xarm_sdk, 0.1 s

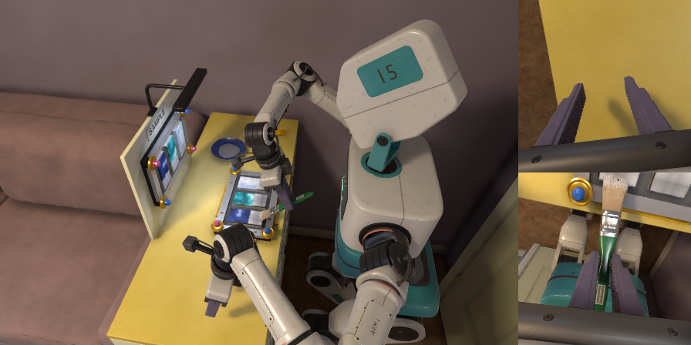R 293 23 116, -34 -2 -94, 9 -100 -1, 16. L 428 334 82, 24 1 -97, 4 -100 0, 56. Base. Camera 241 694 884, 15 -71 -69, -98 -20 0
right.set_servo_cartesian([292.8, 22.5, 116.5, -179.6, 20.0, 5.1])
right.set_gripper_position(107)
left.set_servo_cartesian([428.5, 334.4, 81.9, -180.0, -13.9, 2.0])
left.set_gripper_position(370)
base.move(0.0, 0.0, 0.0)

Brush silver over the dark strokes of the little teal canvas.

right.set_servo_cartesian([306.4, 11.4, 113.1, -181.3, 20.0, 4.5])
right.set_gripper_position(3)
left.set_servo_cartesian([428.6, 334.4, 82.2, -179.9, -13.8, 2.0])
base.move(0.1, 0.1, 0.0)
